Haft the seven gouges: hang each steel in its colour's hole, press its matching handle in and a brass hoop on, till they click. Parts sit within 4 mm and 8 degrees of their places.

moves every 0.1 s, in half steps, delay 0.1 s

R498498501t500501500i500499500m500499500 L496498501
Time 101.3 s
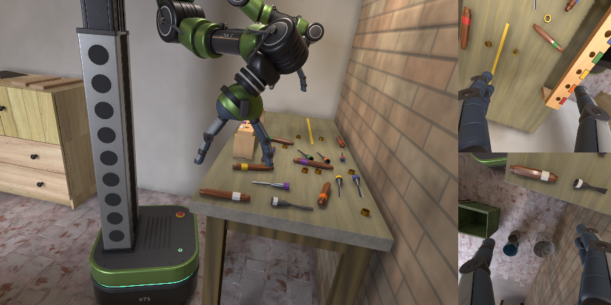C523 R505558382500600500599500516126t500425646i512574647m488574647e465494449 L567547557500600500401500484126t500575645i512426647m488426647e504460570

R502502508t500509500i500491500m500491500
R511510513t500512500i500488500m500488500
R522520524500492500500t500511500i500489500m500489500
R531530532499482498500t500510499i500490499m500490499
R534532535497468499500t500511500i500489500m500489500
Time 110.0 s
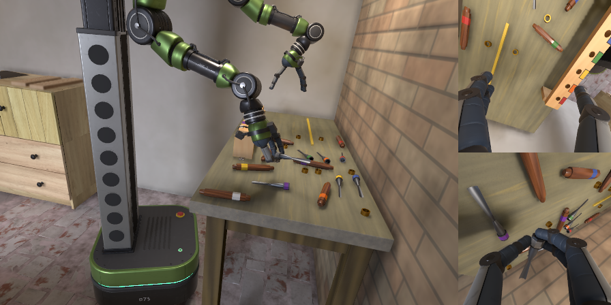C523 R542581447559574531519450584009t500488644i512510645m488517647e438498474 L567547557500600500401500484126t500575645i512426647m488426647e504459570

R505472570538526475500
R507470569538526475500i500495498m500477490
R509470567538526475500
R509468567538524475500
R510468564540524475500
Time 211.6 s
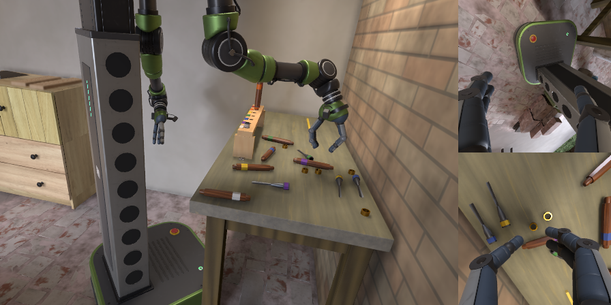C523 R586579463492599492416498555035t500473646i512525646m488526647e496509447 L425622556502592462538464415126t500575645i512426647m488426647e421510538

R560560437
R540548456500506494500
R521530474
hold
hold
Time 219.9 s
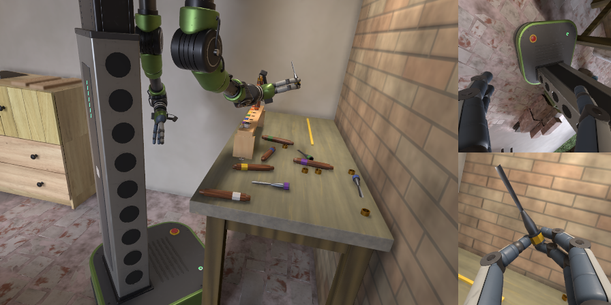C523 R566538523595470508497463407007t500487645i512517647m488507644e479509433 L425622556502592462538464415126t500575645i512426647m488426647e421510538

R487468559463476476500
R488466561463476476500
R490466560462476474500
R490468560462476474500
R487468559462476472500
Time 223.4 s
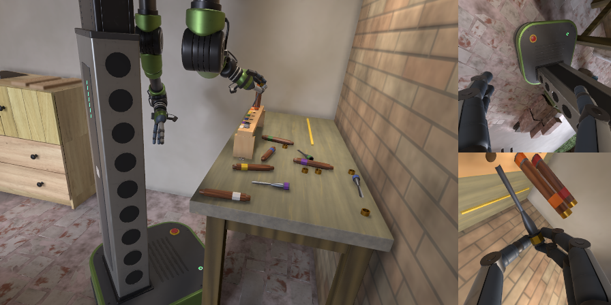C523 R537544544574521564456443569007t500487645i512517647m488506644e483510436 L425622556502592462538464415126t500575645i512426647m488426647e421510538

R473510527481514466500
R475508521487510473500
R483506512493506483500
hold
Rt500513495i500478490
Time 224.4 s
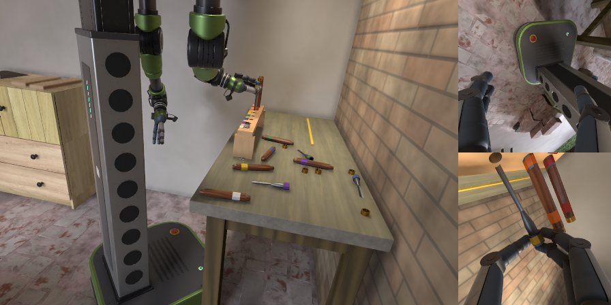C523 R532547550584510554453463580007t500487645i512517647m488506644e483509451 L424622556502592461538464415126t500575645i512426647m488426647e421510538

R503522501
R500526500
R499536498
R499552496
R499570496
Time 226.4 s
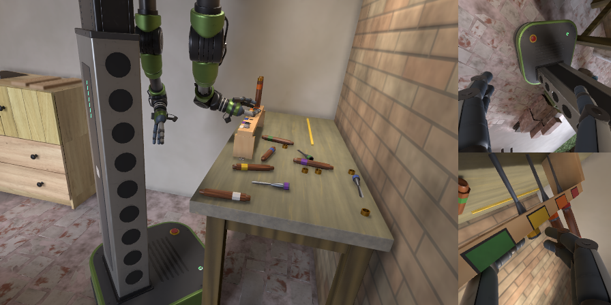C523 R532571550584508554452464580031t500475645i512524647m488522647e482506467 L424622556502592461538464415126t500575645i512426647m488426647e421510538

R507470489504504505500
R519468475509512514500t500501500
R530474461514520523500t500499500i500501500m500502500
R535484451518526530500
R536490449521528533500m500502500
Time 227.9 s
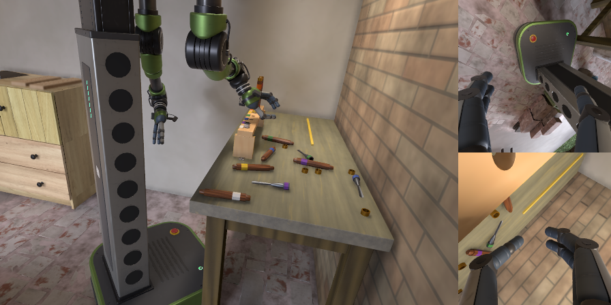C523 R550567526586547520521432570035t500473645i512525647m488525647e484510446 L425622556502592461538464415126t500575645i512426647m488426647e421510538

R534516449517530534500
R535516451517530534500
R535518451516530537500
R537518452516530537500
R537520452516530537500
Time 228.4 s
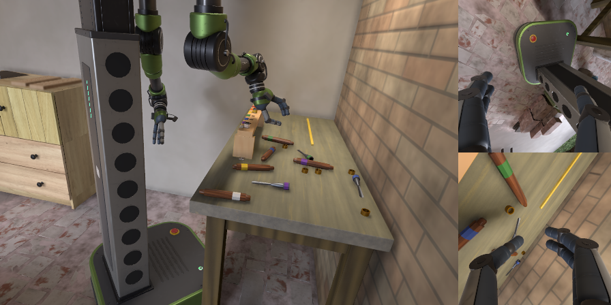C523 R557571516575566510551434555035t500473645i512525647m488525647e484510445 L425622556502592461538464415126t500575645i512426647m488426647e421510538

R539520452516530537500
R539520450516530537500
R539520450516530537500
R539522452515530535500
R539524452515530535500
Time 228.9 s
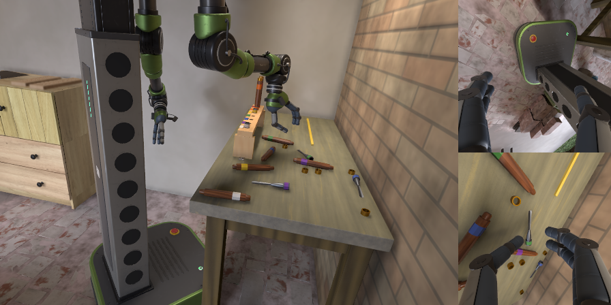C523 R565576507557582504576445535035t500473645i512525647m488525647e488510447 L425622556502592461538464415126t500575645i512426647m488426647e421510538

R541524451515530535500
R542526449516530537500
R544526448516530537500
R544528446516530537500
R544526446515530535500
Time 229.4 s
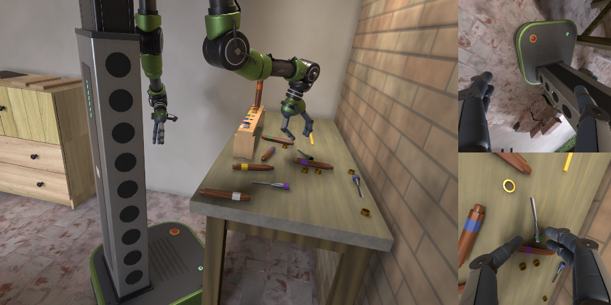C523 R573582497536593504592464513035t500473645i512525647m488525647e496508451 L425622556502592462538464415126t500575645i512426647m488426647e421510538

R542528447515530535500
R542532449517530532500
R536534455514526529500
R526536469511518520500
R515530482506510511500
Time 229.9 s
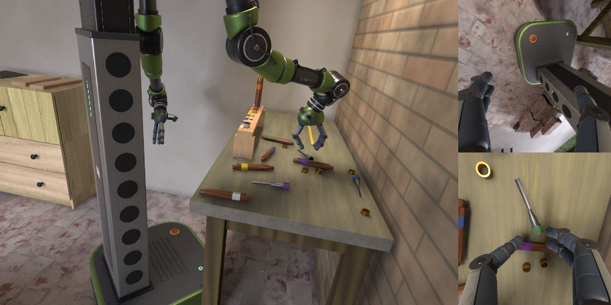C523 R580588489516598509598484492035t500473645i512525647m488526647e511505453 L425622556502592462538464415126t500575645i512426647m488426647e421510538

R506520492
hold
hold
hold
hold
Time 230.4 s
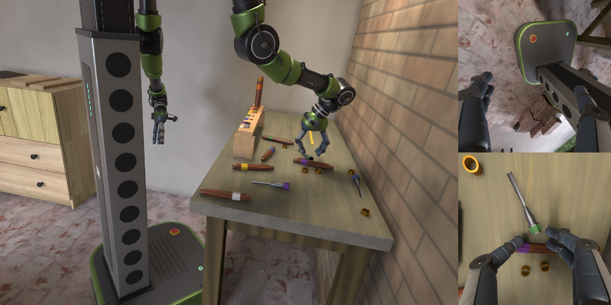C523 R582592486512599510599489488035t500473645i512525647m488526647e516503453 L425622556502592462538464415126t500575645i512426647m488426647e421510538

R501508502
R502518506
R505532509502498499500
R507540510
R507538508
R504530505
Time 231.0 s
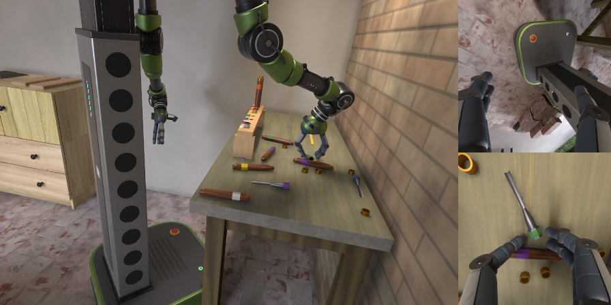C523 R582595487512599511599489488035t500473645i512525647m488526647e520502455 L425622556502592462538464415126t500575645i512426647m488426647e421510538

R501518502
hold
R499508498500500500500t500507501i500491500m500492500
Rt500510501i500487500m500488500
Rt500510501i500487500m500488500
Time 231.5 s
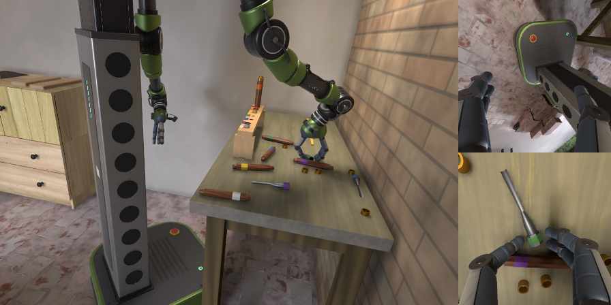C523 R583599488511599511599490489032t500475645i512524647m488524647e523500456 L424622555503592462538464415126t500575645i512426647m488426647e421510538

Rt500511500i500494499m500495500
Rt500499500i500499499m500495500
Rt500504498i500494498m500497499
Rt500510496i500488496m500492497
Rt500517493i500484494m500489495
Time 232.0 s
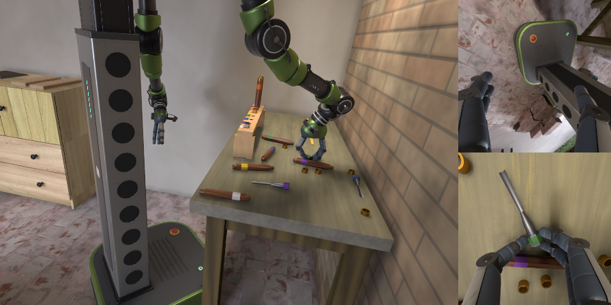C523 R583599489511599511599491489015t500482645i512515647m488513647e524499456 L424622556502592462538464415126t500575645i512426647m488426647e421510538

Rt500517493i500484494
Ri500482493m500494498
Ri500481492m500495498
Rm500496498
hold
hold
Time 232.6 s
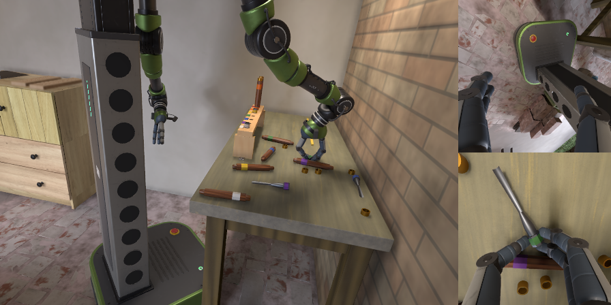C523 R583600489511599511599490489009t500485643i512515647m488508644e524499456 L424622556502592462538464415126t500575645i512426647m488426647e421510538

R497488497
R495474497499498498500
R490450501496494495500t500512496i500482492m500498499
R484436509492488488500t500509497i500484493m500500501
R477436520488480481500
R472444532483474474500t500511496m500495498
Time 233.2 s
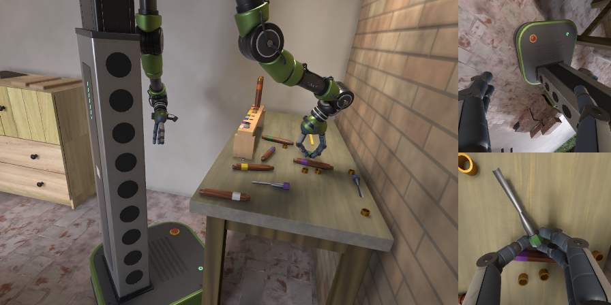C523 R583594489513599510599487492010t500485644i512515647m488508645e518502455 L425622556502592462538464415126t500575645i512426647m488426647e421510538

R472450538482470470500t500513495i500483492m500494497
R471454541481468468500t500514494i500481491m500493496
R471454541483468466500m500497498
R471454541483468466500t500515494
R470454539483468466500
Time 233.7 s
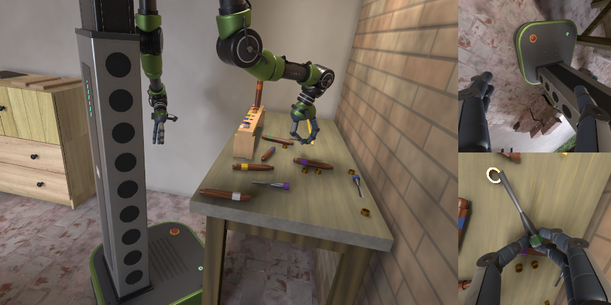C523 R578584496531595503594468513008t500485644i512515647m488505643e504507454 L425622556502592461538464415126t500575645i512426647m488426647e421510538

R469454541481468466500
R469456539481468466500
R467456540481470466500
R467456540483470466500
R465454541482470464500
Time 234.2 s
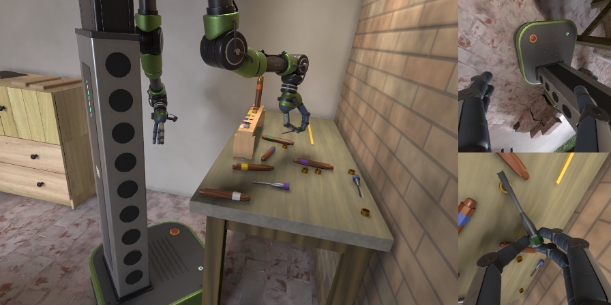C523 R572575504553585500579451538008t500485644i512515647m488505643e494509452 L425622556502592462538464415126t500575645i512426647m488426647e421510538

R464454539482468464500
R462454537482468464500i500479491m500498500
R462452537485468465500
R461452536485470465500
R458452534485470465500
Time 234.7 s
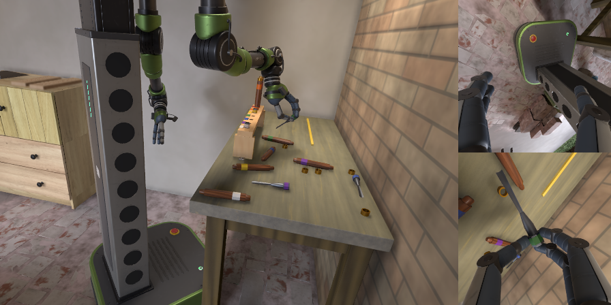C523 R566565512571570504555441559008t500485644i512515647m488505643e487509448 L425622556502592461538464415126t500575645i512426647m488426647e421510538

R458452532484470463500
R456452533486468463500
R456452533486468463500
R453454532486468463500t500509497i500483493m500502501
R452454532486470463500
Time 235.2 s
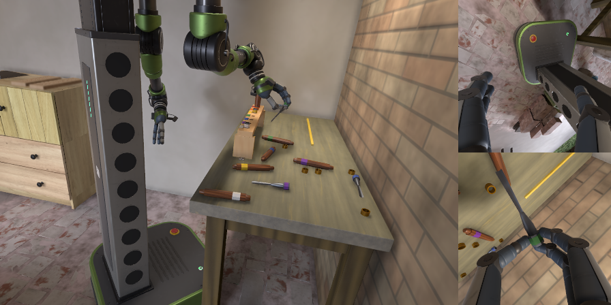C523 R558556519585551515525438574008t500485644i512515647m488505643e484510444 L425622556502592461538464415126t500575645i512426647m488426647e421510538

R449456531486470463500t500509497
R445460530486468463500
R443468531487468464500
R439476532487468464500t500509497i500484493m500498499
R435484533485468465500
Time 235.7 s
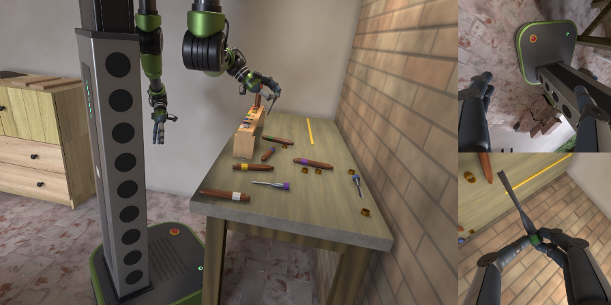C523 R548547526590531529493443582009t500485644i512515647m488507644e483510439 L425622556502592461538464415126t500575645i512426647m488426647e421510538

R431490533485466465500
R428498531485466467500
R431504528488468468500
R444510522490474476500
R459516515495482483500
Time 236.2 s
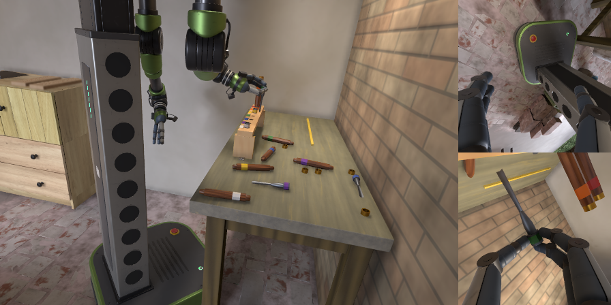C523 R534545533587514547462457582008t500484644i512515647m488505643e484510437 L424622556502592461538464415126t500575645i512426647m488426647e421510538

R475514508497490490500
hold
R496502499499498498500
hold
hold
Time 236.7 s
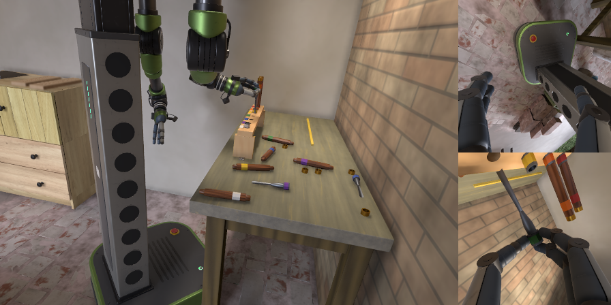C523 R529547536584509554453462580008t500484644i512515647m488505643e484510438 L424622556502592461538464415126t500575645i512426647m488426647e421510538

R499502503496500506500
R497506505492500509500
R500512506493500511500
R499518504
R501526502497500505500
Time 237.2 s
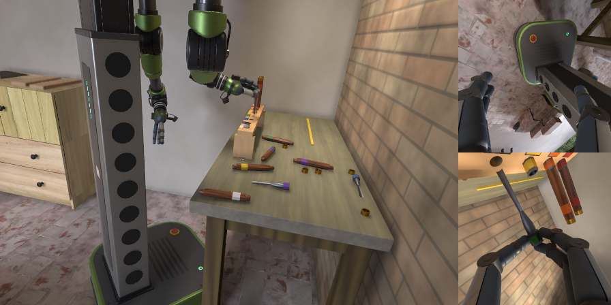C523 R529548536583512554454463581008t500484644i512515647m488505643e484510438 L424622556502592462538464415126t500575645i512426647m488426647e421510538

R500534500
R499554498
R499572496
R499588496
R499592498i500483493
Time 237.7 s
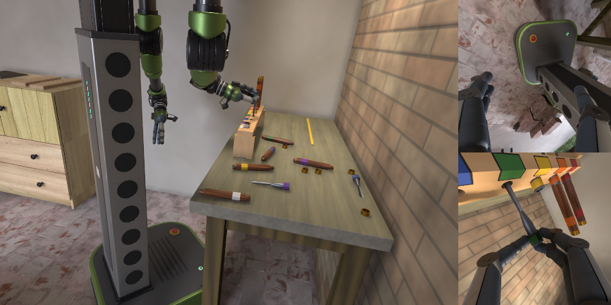C523 R529556537583515553455463581008t500484644i512515647m488505643e483510442 L424622556502592462538464415126t500575645i512426647m488426647e421510538

R499582498t500512496i500482492m500498499
R499562498t500509497i500486494
R499536496t500503499i500495498m500499500
Rt500499500i500501500m500501500
Rt500497500i500502500m500503500
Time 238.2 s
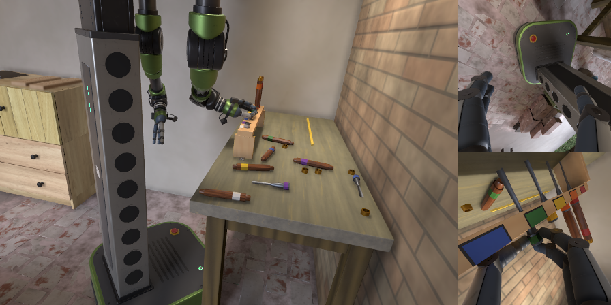C523 R529571537583515553455463581008t500485645i512515647m488504643e483509449 L424622556502592461538464415126t500575645i512426647m488426647e421510538

R499498498t500496500i500503500m500505501
R499498498t500496500i500504500m500506501
Rt500491500i500507499m500513502
Rt500491500m500513502
Rt500491501i500503500m500511502
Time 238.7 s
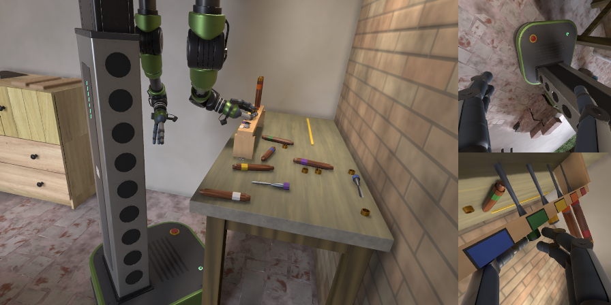C523 R529572537583516553455463581020t500479645i512520647m488512644e482509449 L424622556502592461538464415126t500575645i512426647m488426647e421510538

hold
R499492498t500496501
R499480498m500502501
R511464494497500503500t500499500
R531448486488500508500t500504500
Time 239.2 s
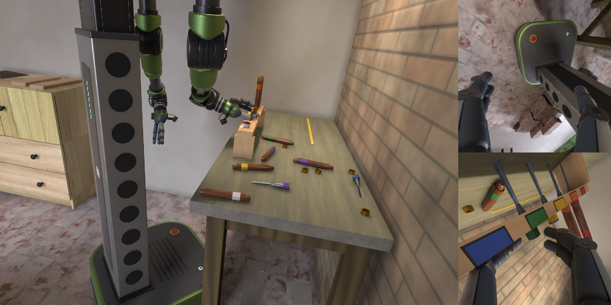C523 R529571537583516553455464581036t500470646i512523647m488522646e483510449 L424622556502592461538464415126t500575645i512426647m488426647e421510538

R559438473479498513500t500504499i500499499m500499499
R580434460470496518500t500503500i500501500m500501500
R597446448464494520500t500502500
R607466441462492518500
R613492434461492515500m500501500
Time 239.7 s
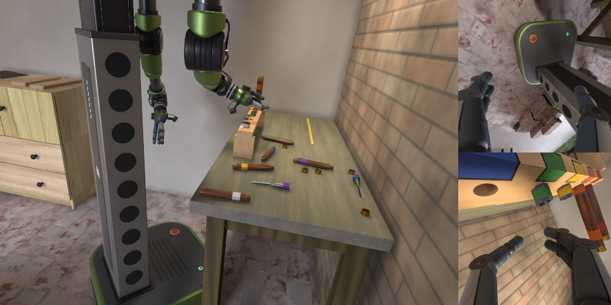C523 R540560532580531551456472585033t500473646i512524647m488523647e483510437 L424622556502592461538463415126t500575645i512426647m488426647e421510538

R612512431460492513500
R607526422459490511500
R601534415457490511500
R592538408457490511500
R587540403456490512500
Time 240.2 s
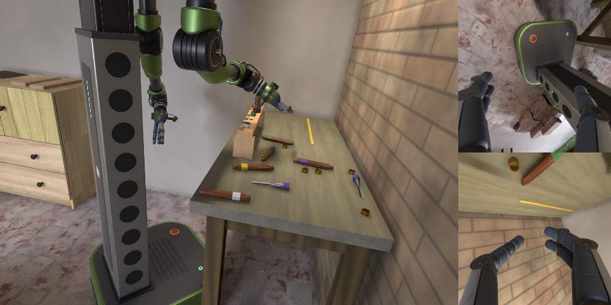C523 R562562518572552545452491587033t500474646i512524647m488524647e479509433 L425622556502592461538464415126t500575645i512426647m488426647e421510538

R579540399456488514500
R576540396454488515500
R573538395455488517500
R571538393455488517500
R570536391455488518500
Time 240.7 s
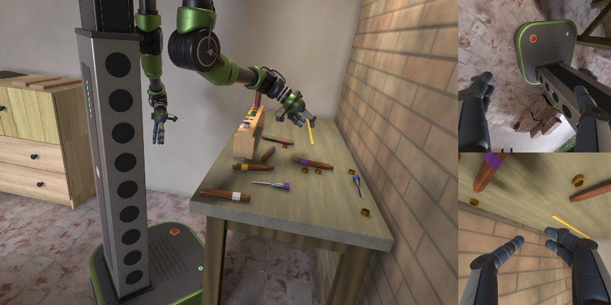C523 R578571499563571532445512583033t500474646i512524647m488524647e476509435 L425622556502592462538464415126t500575645i512426647m488426647e421510538

R570538391457486518500
R570536391457486518500
R572534391457486518500
R572532391457484518500
R573530393457484518500
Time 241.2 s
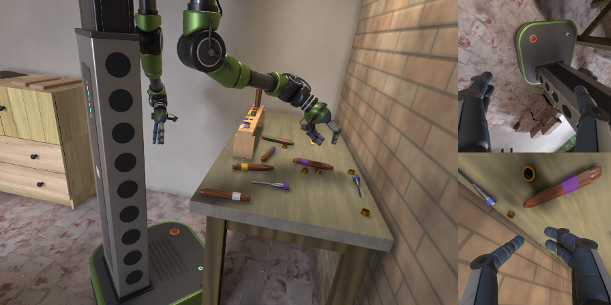C523 R593579477551585514435528571033t500474646i512524647m488524647e481510441 L425622556502592462538464415126t500575645i512426647m488426647e421510538

R570532398461484517500
R564536406465488515500
R553538424473490513500
R540538449
R524530471491496505500
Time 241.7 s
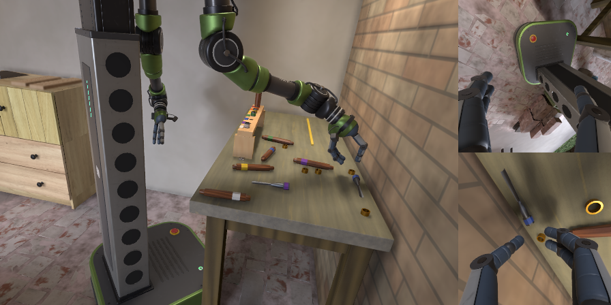C523 R606586457540591496425536555033t500474646i512524647m488524647e494509446 L425622556502592462538464415126t500575645i512426647m488426647e421510538

hold
hold
hold
hold
R504508501
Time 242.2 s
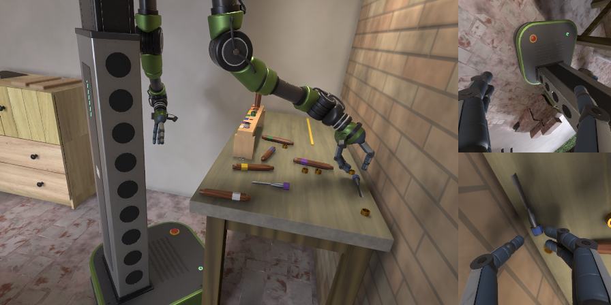C523 R610590454538592493423536552033t500474646i512524647m488524647e499508446 L425622556502592462538464415126t500575645i512426647m488426647e421510538

R509520501
R513534502
R517542501
R515540500
R512530498
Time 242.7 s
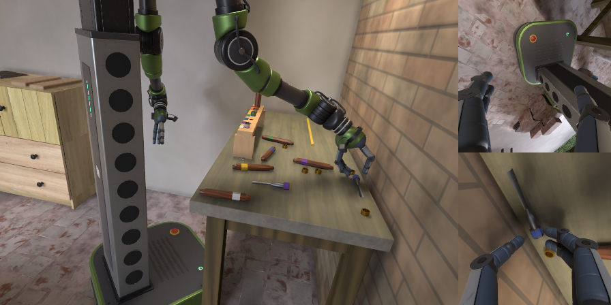C523 R611593454538592493423536553033t500474646i512524647m488524647e503507448 L425622556502592462538464415126t500575645i512426647m488426647e421510538

hold
R501508497
hold
R499504498497500499500t500505500i500498501m500496500
Ri500497501m500495500
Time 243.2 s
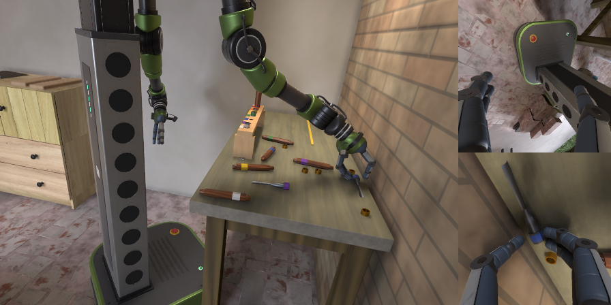C523 R613598454538592493423536553032t500474646i512522646m488524647e508506449 L424622556502592462538464415126t500575645i512426647m488426647e421510538

Rt500505500i500497501m500495500
R499502498500500500500t500505500i500497501m500495500
Rt500503500i500501501m500498500
Rt500507498i500497500m500495499
Rt500514494i500491497m500489496
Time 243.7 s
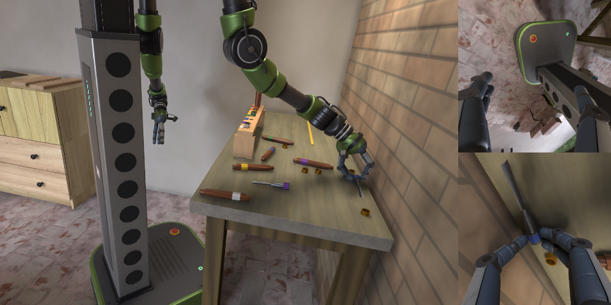C523 R613598454538592492423537552018t500481646i512516646m488518647e508506449 L425622556502592462538464415126t500575645i512426647m488426647e421510538

hold
R497500499t500506498i500494498m500496499
R491500499t500500501i500495499m500503502
R480500498
R470500497i500496499m500503501
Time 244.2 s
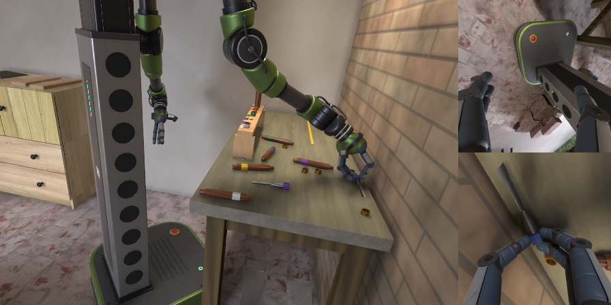C523 R613598454538592492423537552010t500486644i512516646m488510644e508506449 L425622556502592462538464415126t500575645i512426647m488426647e421510538

R461500498
R460500498t500503499
R466500498m500499500
R477500499t500501500i500499500
Rt500499500i500501500m500501500
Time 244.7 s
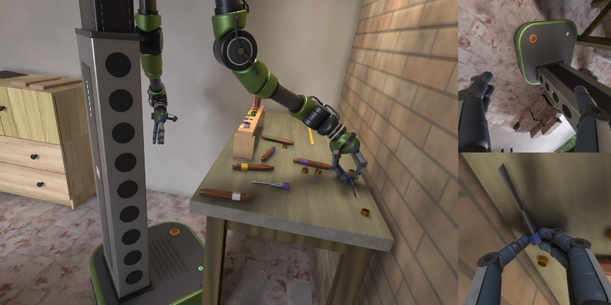C523 R607598454539592492423537552012t500484645i512515646m488513645e501508447 L425622556502592462538464415126t500575645i512426647m488426647e421510538

Rt500498500i500502500m500503500
Rt500496500i500504500m500504500
Rt500496500i500505500m500505500
Rt500491500i500511501m500509501
Rt500493500i500513501m500509501
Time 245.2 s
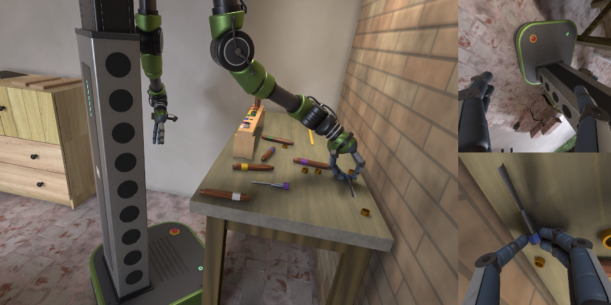C523 R606598454538592492423537552019t500480645i512516645m488516645e500508447 L425622556502592462538464415126t500575645i512426647m488426647e421510538

Ri500514502
Ri500513502
Ri500513502m500502500
R498500501501500508500
R500496500501502516500i500513503
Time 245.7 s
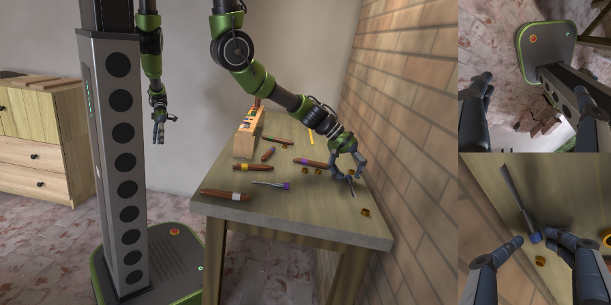C523 R606598454538592492423537552033t500473645i512523645m488525646e500508447 L425622556502592462538464415126t500575645i512426647m488426647e421510538

R502490499501502529500i500513503
R506486498500502538500
R508482498500502546500
R513478500500502546500i500501501
R511480501501502542500i500492499
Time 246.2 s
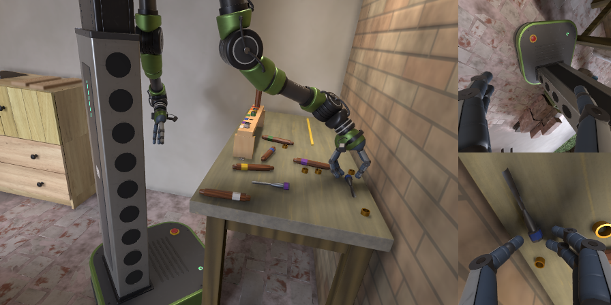C523 R606596454517598491418519553040t500473645i512536648m488525646e506507448 L425622556502592462538464415126t500575645i512426647m488426647e421510538

R509484501501502535500i500491499
Ri500492499
hold
hold
hold
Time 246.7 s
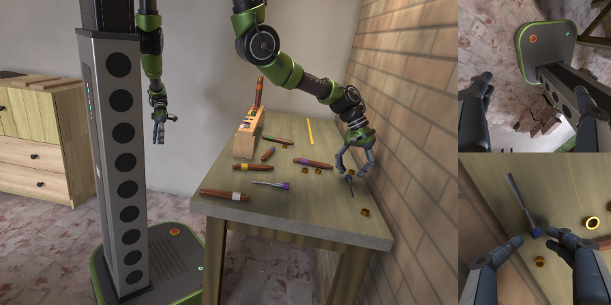C523 R607594454499600491416504554035t500473645i512526647m488525646e516503450 L425622556502592462538464415126t500575645i512426647m488426647e421510538

hold
hold
R497512499501496502500
R497524497501494502500
R496532495501494502500
R494532496
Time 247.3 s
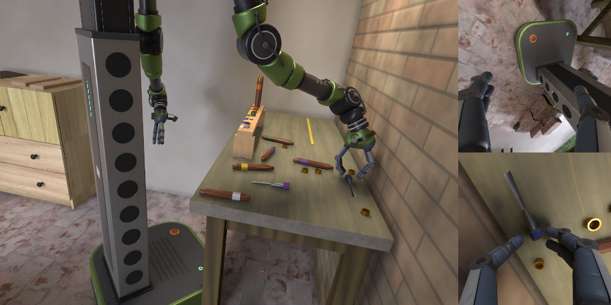C523 R607596454498600492415503553035t500473645i512526647m488525646e517503450 L425622556502592462538464415126t500575645i512426647m488426647e421510538

R497522497
hold
hold
Rt500504501i500495500m500497501
Rt500511501i500487500m500489501
